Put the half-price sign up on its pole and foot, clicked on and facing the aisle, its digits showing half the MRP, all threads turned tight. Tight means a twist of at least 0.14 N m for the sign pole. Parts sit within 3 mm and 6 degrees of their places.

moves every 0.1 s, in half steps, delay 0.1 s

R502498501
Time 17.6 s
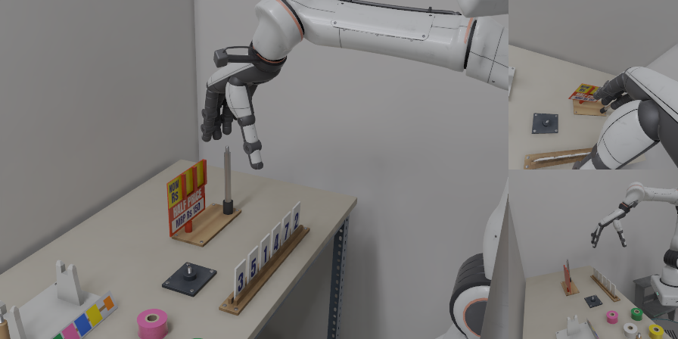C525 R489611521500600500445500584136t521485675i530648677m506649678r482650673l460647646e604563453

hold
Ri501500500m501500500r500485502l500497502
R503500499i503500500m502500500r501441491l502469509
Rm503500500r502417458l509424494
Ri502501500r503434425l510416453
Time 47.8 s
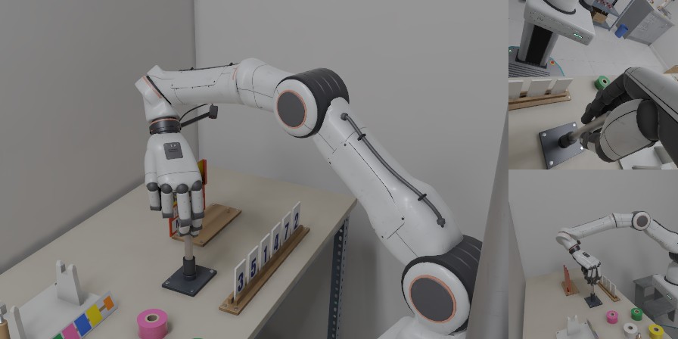C525 R464662535500600500536500407009t522549676i534583679m508576677r486561579l469560572e523582494

R501500499501416499500t500493500i499508499m500512500r500498503l501498503
R500500497501412499500t500493501i499509500m500516501r500499505l500498505
R501498496500406497500t500496500i500506500m500514501r500496506l501497508
R503498497501400496500i500501500m500504501r500498508
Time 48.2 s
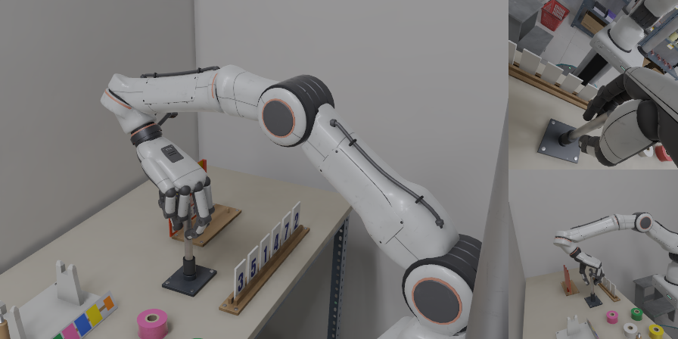C525 R464662535498600500585501448027t522543676i533591678m508591677r486560584l469558576e516583488

R503498497503398497500m500499500r500500505l500500504
R504498496503396500500m500497500r500501505l500500502
R503496497503396500500r500500503l501500502
R503496497501398499500l501500502
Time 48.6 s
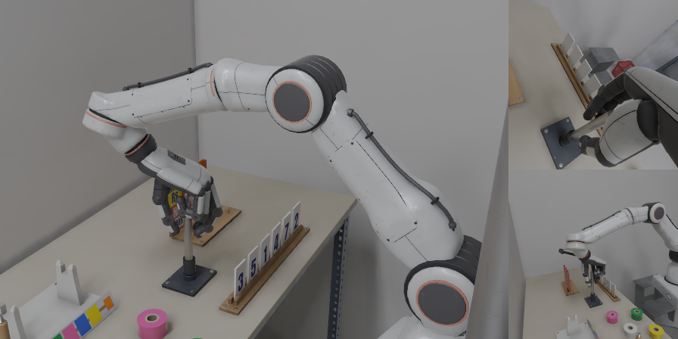C525 R464663534499600499597501523027t522543676i533591678m508591678r486558591l469556582e519572475

R503496497501396499500r500499502l501500502
R504496498501398501500l500499502
R504496498503400503500
R504498498503402503500
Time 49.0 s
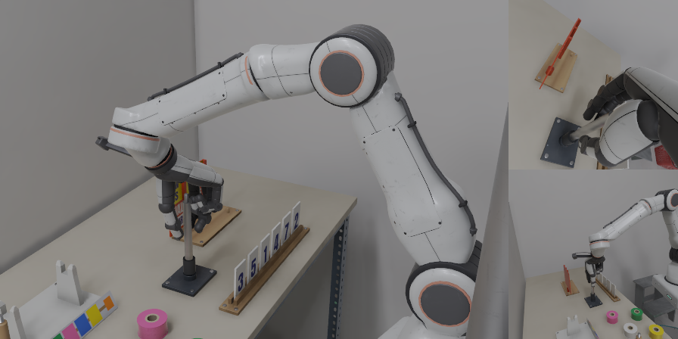C525 R464663534501600499553500585027t522543676i533591678m508591678r486557593l470555585e534559463

R504498496501404501500
R504496496500408503500
R504496498500424503500
R506496500500440503500
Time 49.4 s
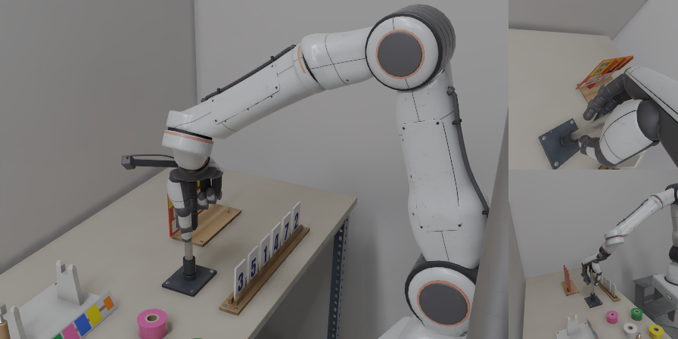C525 R464663534502600500484500599027t522543676i533591678m508591678r486557594l469555585e551550457

R503498500499446504500
R503498500499450504500
R503496500500458503500
R503496500500466503500
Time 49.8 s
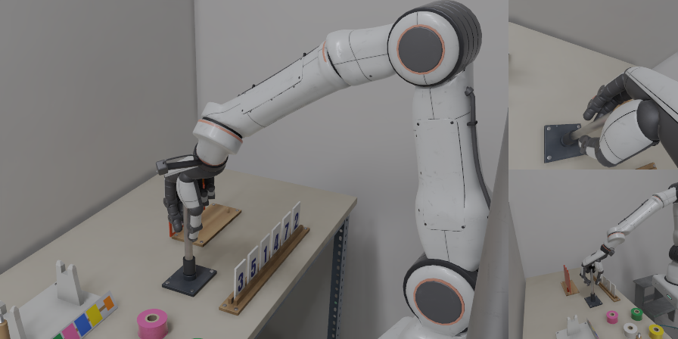C525 R465663534502600500446501584027t522543676i533591678m508591678r486557594l469555585e559549455

R501496501499472504500
R501498501499472504500
R501498501499472501500
R504498501499472501500
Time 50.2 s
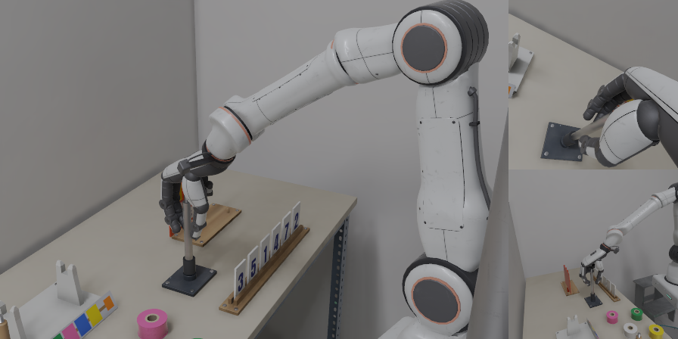C525 R465663534501600501428500570027t522543676i533591678m508591678r486557594l469555585e560548455

R501498501499472501500
R501498501499470501500
R501498501499468501500
R503498500499468501500
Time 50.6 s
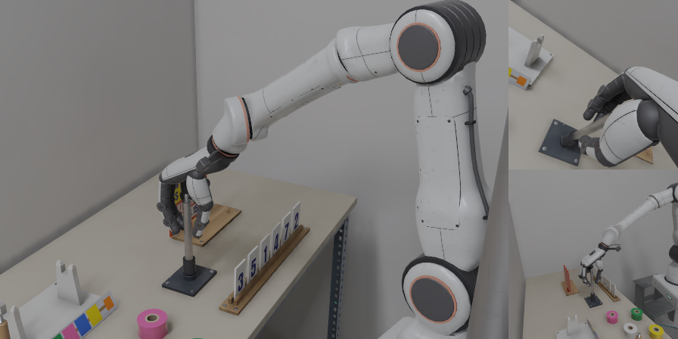C525 R465663534501600500414501552027t522543676i533591678m508591678r486557594l469555585e560549457

R503498500499468501500
R503498500500468500500
R501498501500468500500
R501498501499458501500
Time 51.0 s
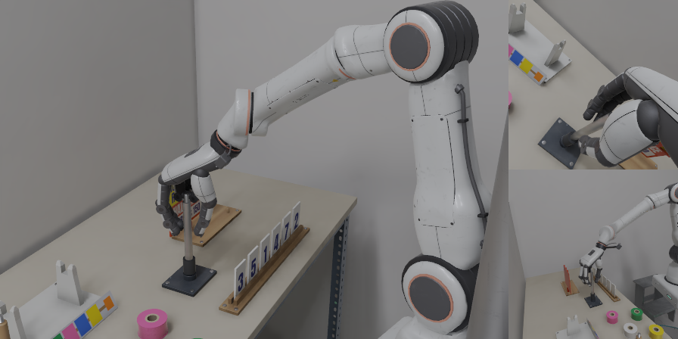C525 R465662534501600501404501529027t522543676i533591678m508591678r486557594l469555585e559549460

R501500501499446501500
R501500501499438501500
R501500501499428501500
R501500501499416499500
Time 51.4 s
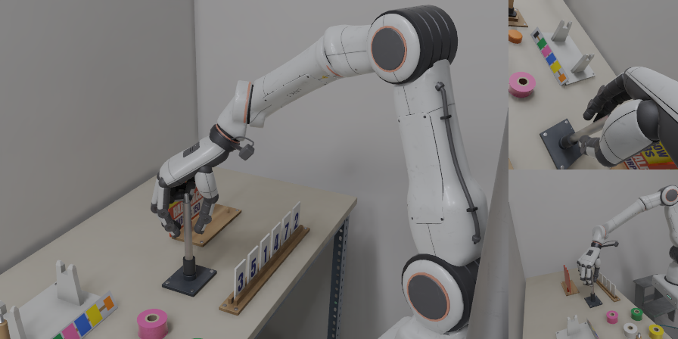C525 R465662534500600501401500486027t522543676i533591678m508591678r486557594l469555585e554552468

R503500503499406499500
R503500503497402497500
R503500500497408497500t499503500i500496500m500496500
R501502499498414496500
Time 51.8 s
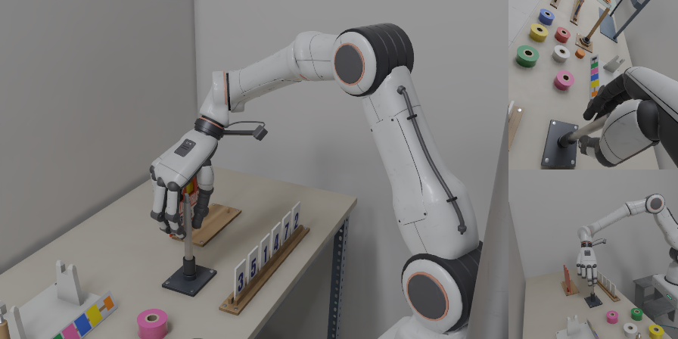C525 R465662535499600502434500424027t522543676i533591678m508590678r486557594l469555585e544561483

R503502500498432496500t500503500i500496500m500495500
R501502501498454496500t500503500i500496500m500495500
R503500500498476496500i500496500m501495500
Rt500503500i500495500m501495500
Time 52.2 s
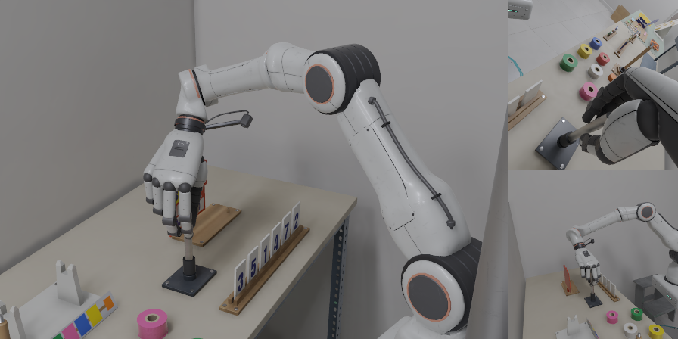C525 R464662535499600501474500404016t521547676i533585678m509584678r486557594l469555585e534571491

R501500499500498497500t500503500i500495500m500495500
Rt500503500i500495500m500495500
Rt500498500i500499500m500495500
Rt500501500i500499500m500499500
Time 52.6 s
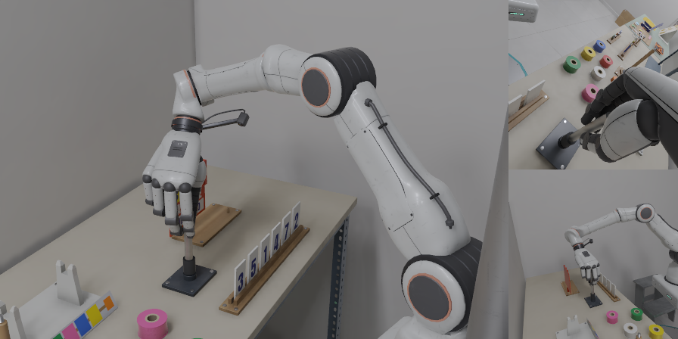C525 R464662535500600500476500403009t521548677i534580678m509578678r486557594l469555585e532573492

Rt501508498i499496498m499498498r500500498l501501498
R504500501500516500500t501514496i499494497m499496497r500500496l501501496
R506498500500554500500i499494498r500500496
R504498498501584501500t502513496i498492498m500495498r500500496l501501496
R505496497501600501500t503514496r499500496l501501497
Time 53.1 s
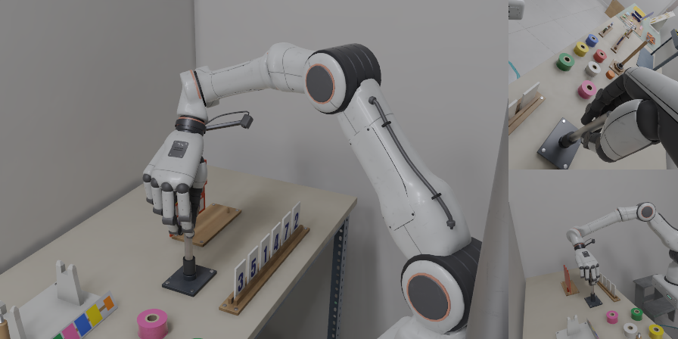C525 R465663535501600500459501409006t520551676i534580678m508576677r486557590l470556581e536570490

R504496496500602503500t504515495i498491497m500494497r499500496l501501497
R504498496502602504500r500501496l500501497
R505498494503596503500r500501496l500501497
R505498494503584503500i498492497r500501496l500501497
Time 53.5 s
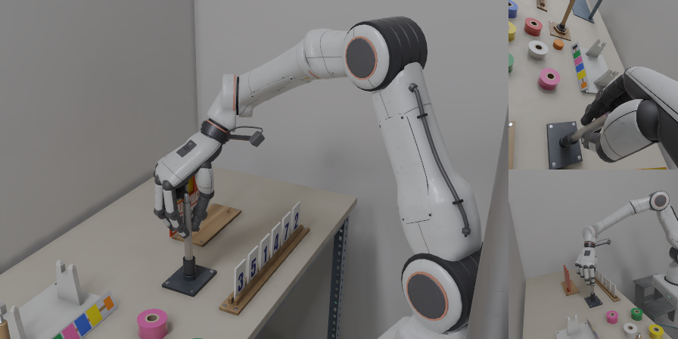C525 R465663535501600499407501462006t520550676i534579678m509576677r486557585l470558577e549557477

R504498493503570503500
R504498493503564500500r499502498l500501497
R502498494503552500500
R502498494501540501500
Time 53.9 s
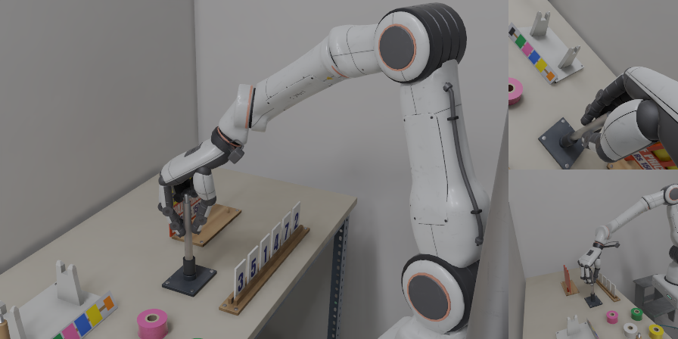C525 R465663535501600499402501519006t520551675i534579678m509577677r486559581l469559574e557551464

R502498494501532501500t505515496r500502498
R501498493501530499500
R501498493501530499500
R501498493501532499500
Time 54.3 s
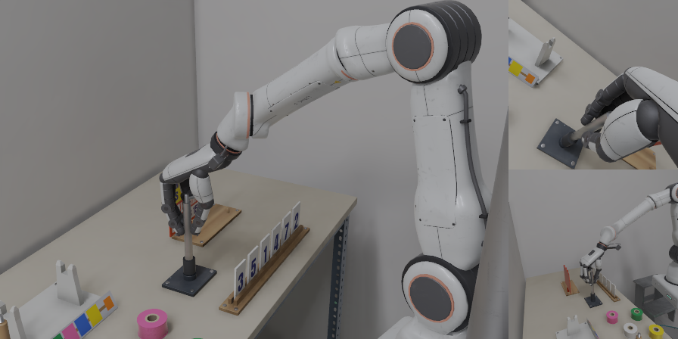C525 R465663535500600500411500545006t520551676i534579678m509577677r486561579l469559572e559549459

R501498493500532500500
R501498493500530500500
R501498493501528499500
R501498493501528499500
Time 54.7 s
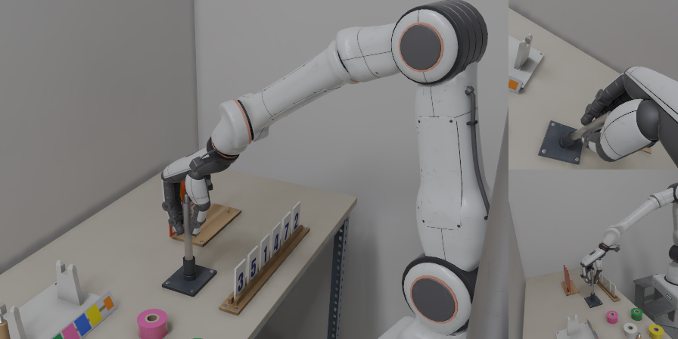C525 R465663535500600500424500565006t520551676i534579678m509577677r486561579l469559572e561548456

R501498493500528500500
R500500494500528500500t506514495i498490496
R500500494501528499500
R498498493501534499500
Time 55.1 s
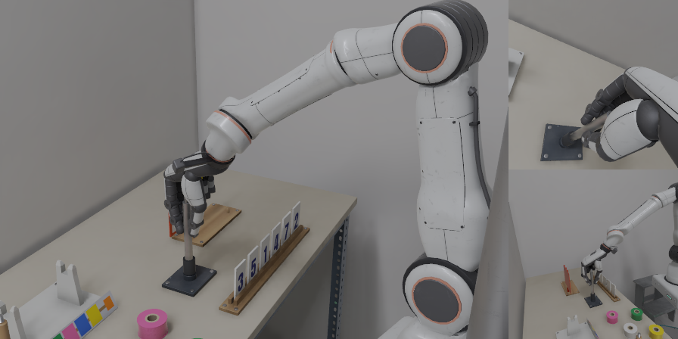C525 R465663534500600500439500579005t520552676i534580678m509577677r486561579l469559572e560548455

R498498493500546500500
R498498493500552500500
R497498495501556499500
R497498495501568499500
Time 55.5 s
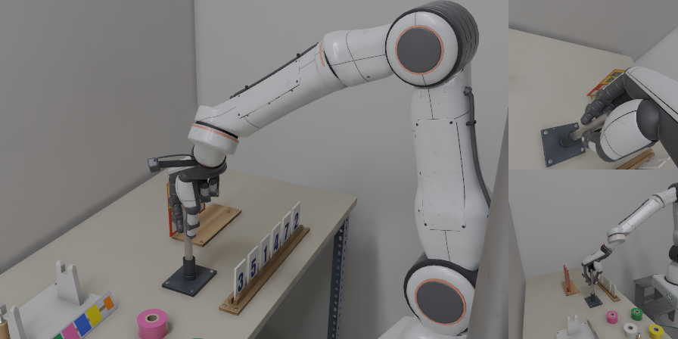C525 R465663534499600500468500595005t520552675i534580678m509577677r486561579l469559572e557549455

R497498495501582499500
R496498496499592499500
R494498498499596499500
R496498499500600497500
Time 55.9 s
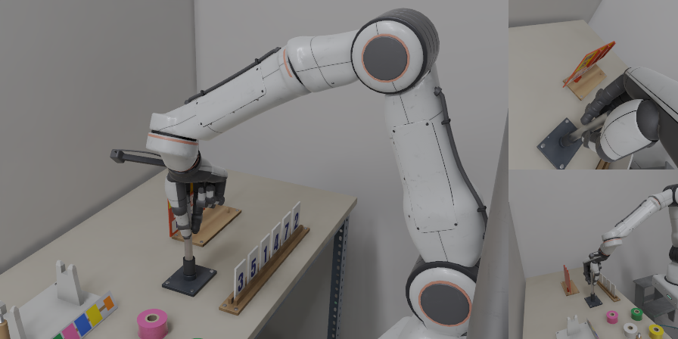C525 R465663534499600501526500596005t521552675i534580678m509577677r486561579l469559572e544553459

R496498499500600497500t506514496i497489496
R496498499499600499500
R497498500499602501500
R499498501499602501500
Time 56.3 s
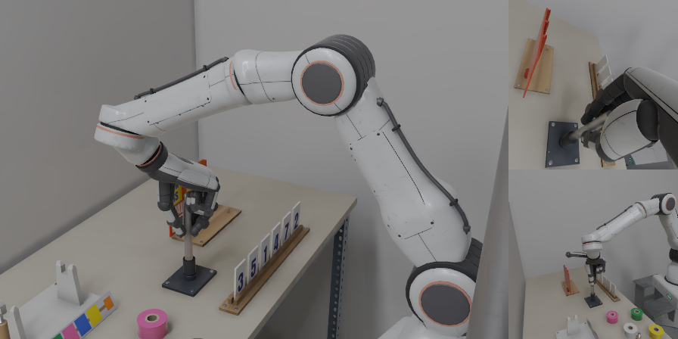C525 R464663534500600501586499551005t521552676i534580678m509577677r486561579l469559572e526565468

R499498501497602500500
R499498501497604500500
R500498503499604501500
R501498501499600501500
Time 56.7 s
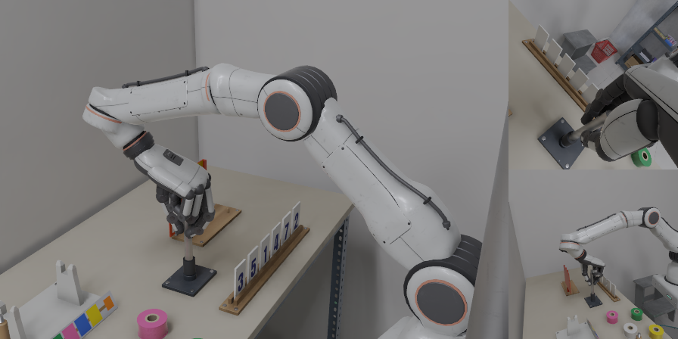C525 R464663534501600501597500476005t522552676i534581678m509576677r486561579l469559572e515579481

R503498503497592503500
R503498503497588503500
R504498501499582501500
R504498501500580503500
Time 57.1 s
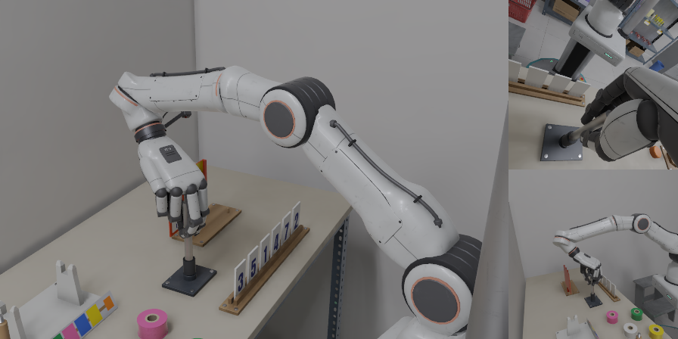C525 R464663535501600501557500418005t523552676i534581678m509575677r486561579l469559572e518585492

R504496501499566504500t502508498i498493498m500498499
R504496498499534504500t500501500i500499500m500500501
R504496498500496503500t500499500i500501500m500501500
R503498500500456503500i500502500m500502500
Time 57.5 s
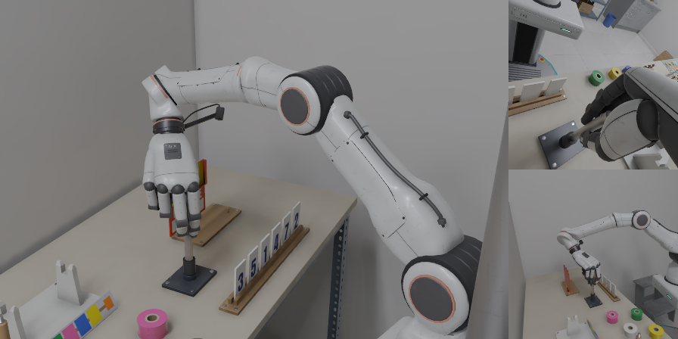C525 R464663535501600500516500401007t522550676i534581678m509576677r486561579l469559572e524581494

R501500499499430501500t501499499i500503499m500503499
R501498499500420500500t500498500i500503500m500503500
R501498499501416499500t500491500i500508500m500513501r500499502l500499502
R500500497501412499500t499493500m500515501r500497509l501497508
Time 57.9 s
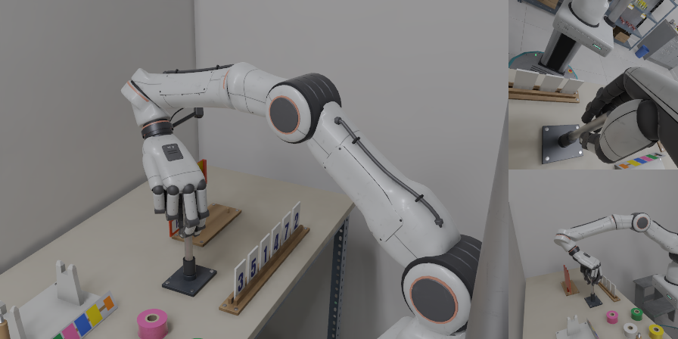C525 R464663535499600500557501418012t523549676i534584678m509578676r486561579l469559572e519584492

R501500496501404499500t499497501r500499507l501498505
R503498497503400497500m500503501r500499503l501497505
R503496497503398497500t499500500m500499500r500500503l501498504
R503498497503398497500m500498500r500501504l501498504
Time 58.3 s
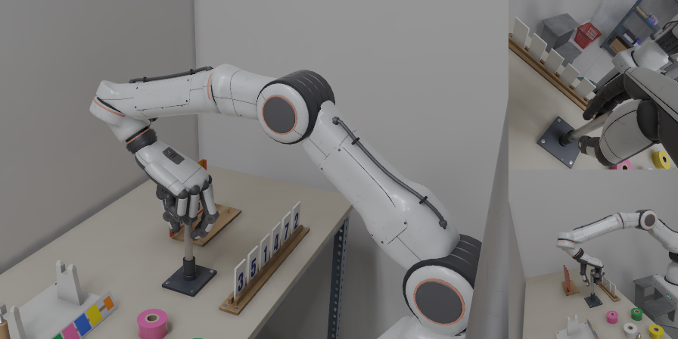C525 R464663535499600500597501476028t522542677i534591678m509593678r486559587l469556578e516579482

R503498497501398499500r500501504l501500503
R503496497501396499500r500500503l500500502
R503496497501398501500l500501502
R504496496501398501500r500499502
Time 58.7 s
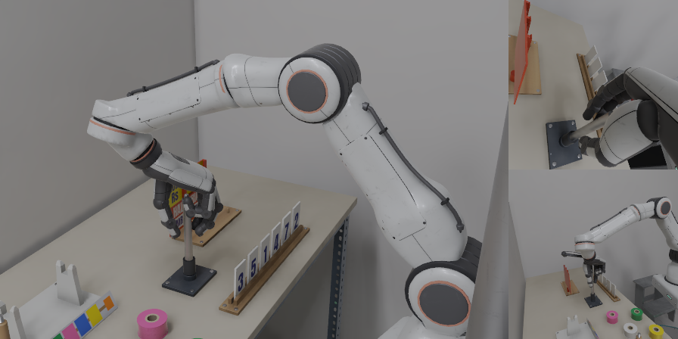C525 R464663534501600499585500552028t521542676i534591678m509591678r486559591l470555583e525565469

R504496496501402501500r500499501
R503496497501402501500r500499501
R504498498502408504500r500499501
R505498497500410506500
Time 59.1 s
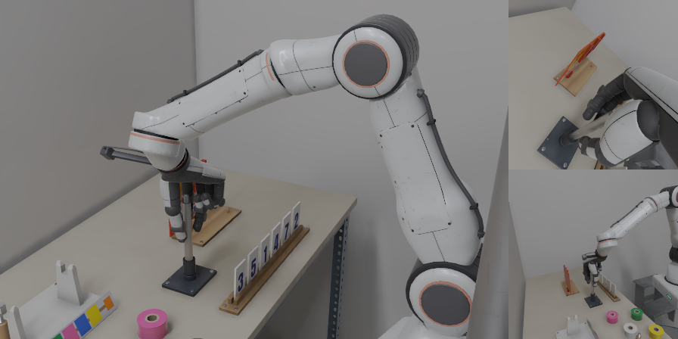C525 R464663534502600500525500597028t521542676i534591678m509591678r486558593l470555584e543554459

R505496497500424503500
R504494498500440503500
R501496499499446504500
R503498500499450504500
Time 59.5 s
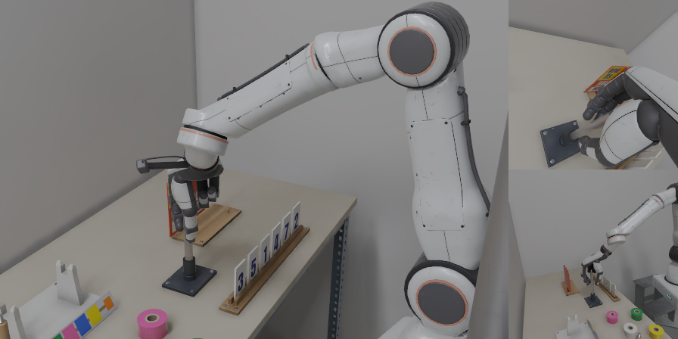C525 R465663534502600500466500594028t521542676i534591678m509591678r486557594l470555584e556549455

R501498501499460504500
R501496501499468504500
R501496501500472503500
R503496500500474503500
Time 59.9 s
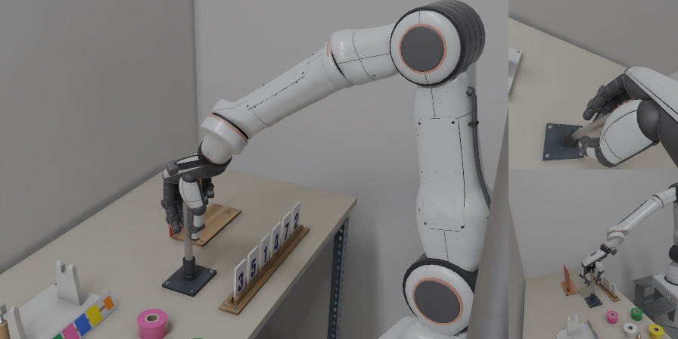C525 R465663534501600500438500578028t521542676i534591678m509591678r486557594l470555584e560548455

R503498500499474501500
R503498503499472501500
R501498501499472501500
R501496501499470501500
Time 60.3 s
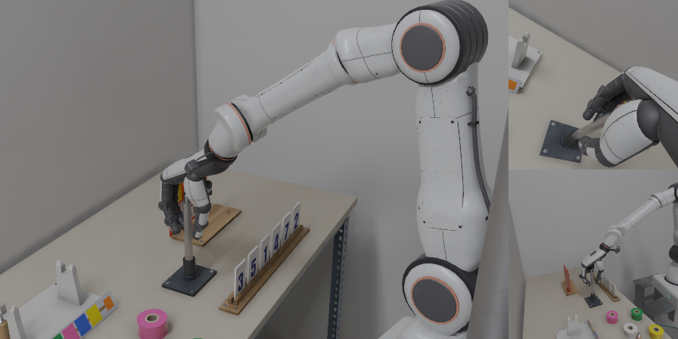C525 R465663534501600501423500563028t521542676i534591678m509591678r486557594l470555584e560548456

R501498501499468501500
R503498500499468501500
R503498500499470501500
R501498501499468501500
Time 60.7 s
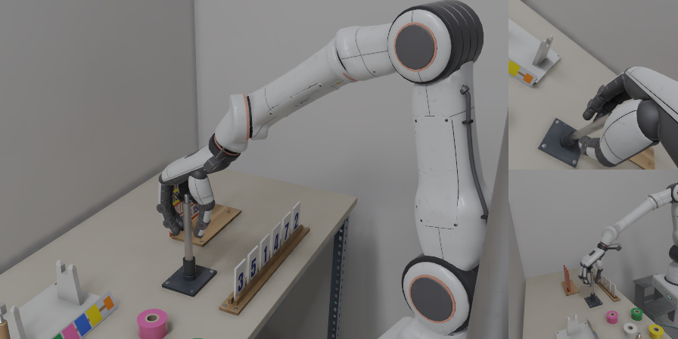C525 R465663534501600501410500543028t521542676i534591678m509591678r486557594l470555584e560549459

R501500501499468501500
R500498500499458501500
R503498500500446500500
R501498501500438500500
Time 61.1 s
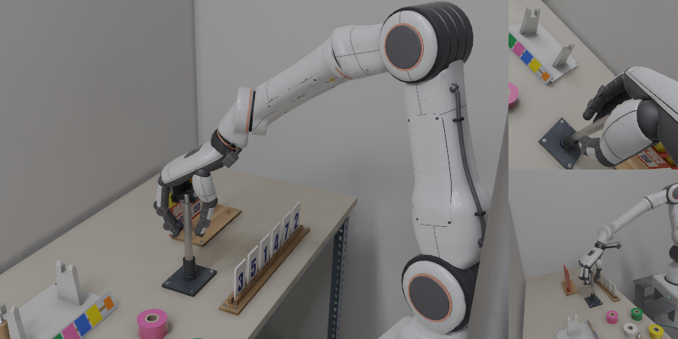C525 R465663534500600501401500517028t521542676i534591678m509591678r486557594l470555584e557550463

R503500503497428500500
R501500501497414500500
R503500503499406499500
R501500501499402499500
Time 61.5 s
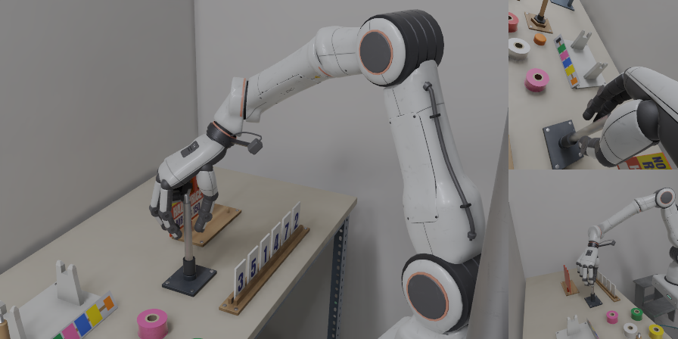C525 R465662534499600501407500463028t521542676i534591678m509591678r486557594l470555584e550556475

R501502501497404497500t500504500i500495500m500496500
R501502501498412496500m500495500
R503502500498430496500t500504500i500494500m500495500
R501500499498456496500t500504500i500494500m500495500
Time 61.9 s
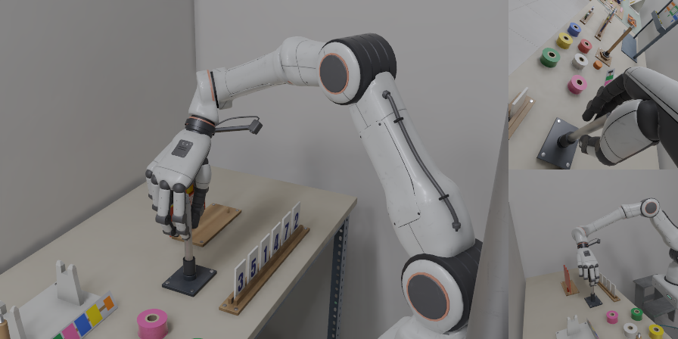C525 R464662535498600501455500411021t521545676i534587678m509588678r486557594l470555584e538568489

R503500500498478496500i500494500m500495500
R503500500498492496500t500503500i499494500m500495500
Rt500504500i499494500m500495500
Rt500499500i500499499m500495500
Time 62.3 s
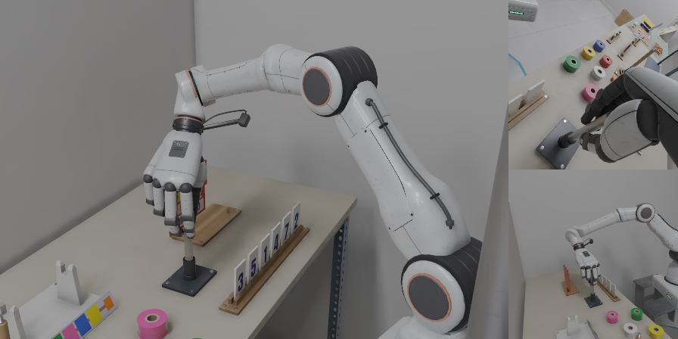C525 R464662535499600500476500403011t521548676i534581679m509581678r486557594l470555584e533573492

Ri500500499m500495500
Rt500501500i500497499m500498500
R503500500t501509498i499493499m500498498r500500499l500500499
R503500500500516500500t501515496i498490498m500495497r500500496l501500496
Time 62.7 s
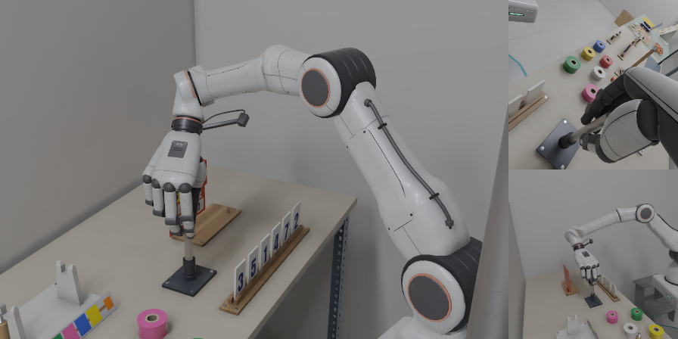C525 R464663535500600500476500403009t521548677i534580678m509577678r486557594l470555584e532573492

R504500498500552500500t502518494i497489496m499493496l501501496
R504498498501584501500t503521493i497488495m499492496r500500496l501501496
R504498498501600501500t504523492i497488495m499491495r500500496l501501496
R505498497503604503500t506524492i497487495m500490495r500500496
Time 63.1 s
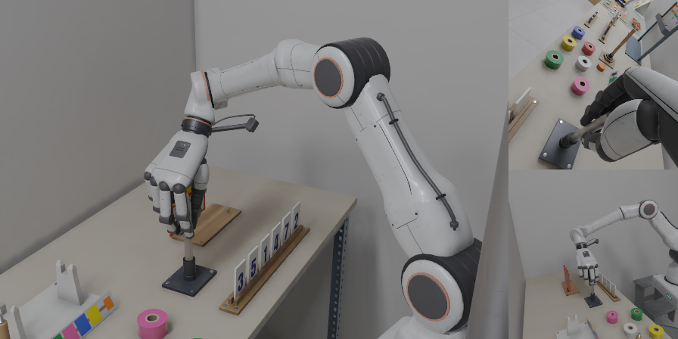C525 R465663535501600500444501417005t519551676i534577678m508576677r486557589l470556580e539566488

R504498496503600503500r500501496l500501497
R504498496503598503500r499501496l500501497
R505498494503584503500r499501496l500501497
R504498493503572503500
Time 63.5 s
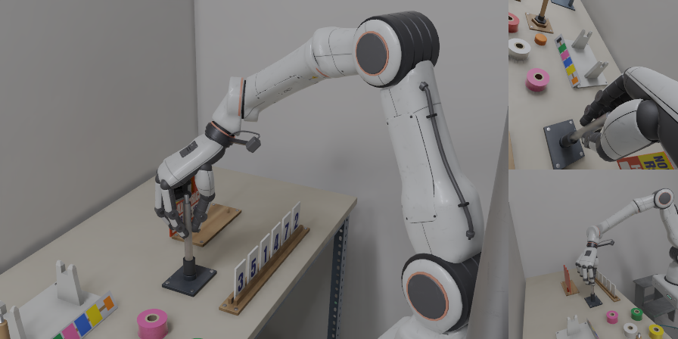C525 R465663535501600499402501480004t519551676i535577678m509576677r486558584l470558576e552554473

R504498493501564501500r500501497l500501498
R504498493503550500500
R501498493503536500500t507523492m499490495r500502498l500501499
R501498493500532500500
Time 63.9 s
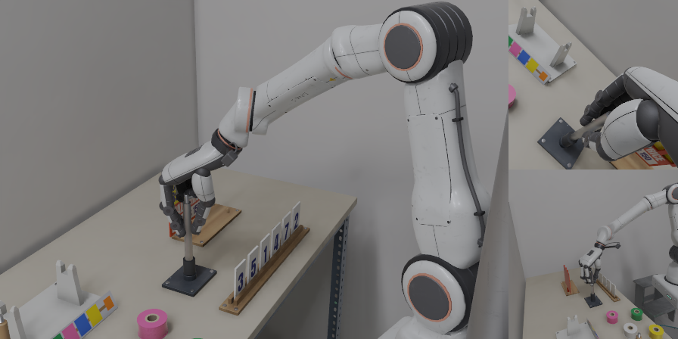C525 R465663535500600500404500528004t519552676i535577678m509576677r486559580l469559573e558550462

R502498494500532500500
R501498493501532499500
R501498493501530499500t508523492i496486494r499501499
R501500493501530499500
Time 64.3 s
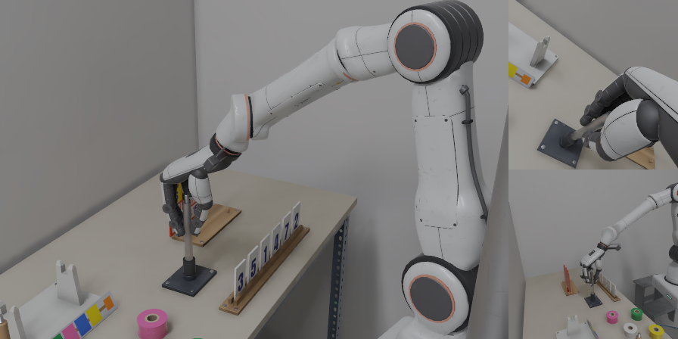C525 R465663535500600500414500550004t519552676i535577678m509576677r486560580l469559572e560549458

R501500493500530500500
R501498493500530500500
R501498493501528499500
R501498493501528499500
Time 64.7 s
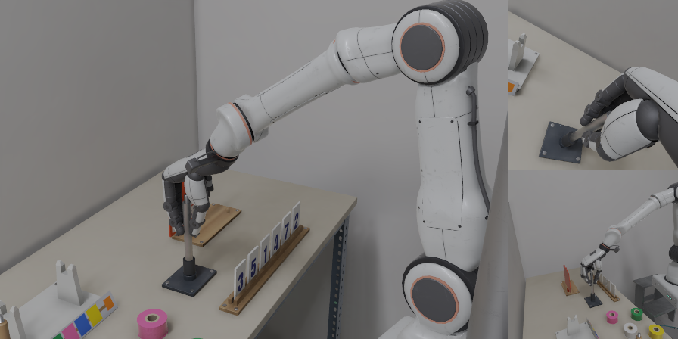C525 R465663535500600500427500569004t519552676i535578678m509576677r485561579l469559572e561548456

R500498494500528500500
R500500494500528500500
R498500493500534497500
R498500493500544497500
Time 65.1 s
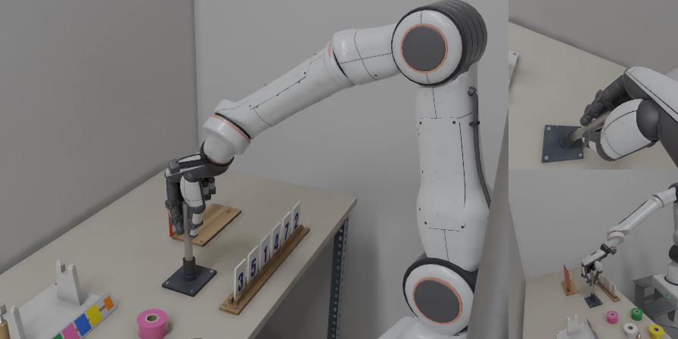C525 R465663534499600500444499583004t519552676i535578678m509576677r485561579l469559572e560548455

R498498493501552499500t509522492i495484494
R498498493501556499500
R497498495500566500500
R498500496500582500500
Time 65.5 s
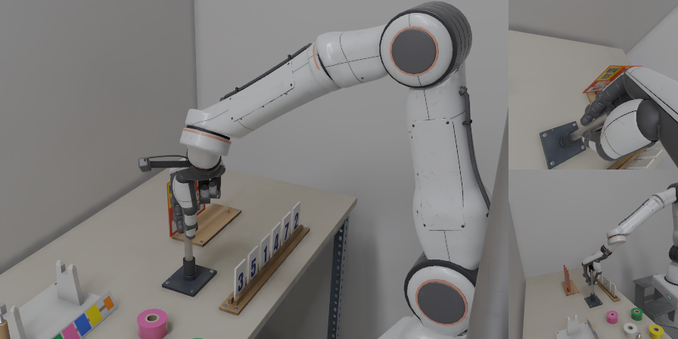C525 R465663534500600500479499598004t520552676i534579679m509576677r485561579l469559572e555549455

R496498496500590497500
R496498496500594497500m499491496
R496498499499598499500
R496498499499602499500
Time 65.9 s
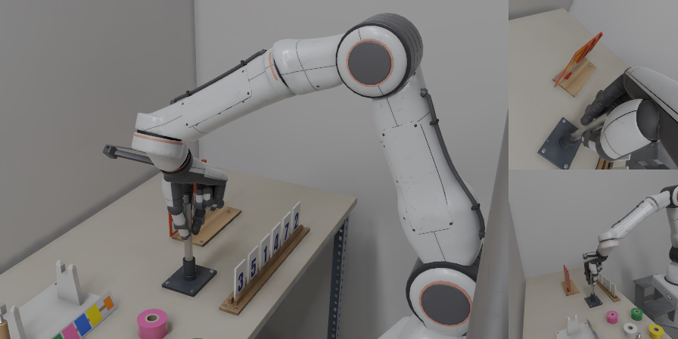C525 R465663534499600501544499590004t521552676i534579679m508576677r485561579l469559572e540555460

R497498500499602499500
R497500500499604499500
R497498500497604500500
R500498500497602500500i496481492m500493496
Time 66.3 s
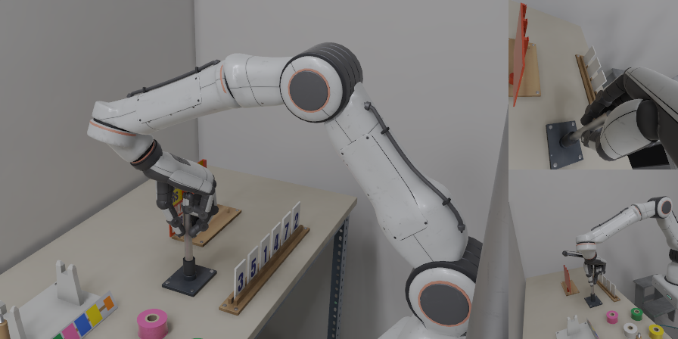C525 R464663534500600502594499533004t521552676i534579679m508575677r485561579l469559572e522568471

R500498500497602500500
R501498501497600503500
R501498501497600503500
R501498501497592503500
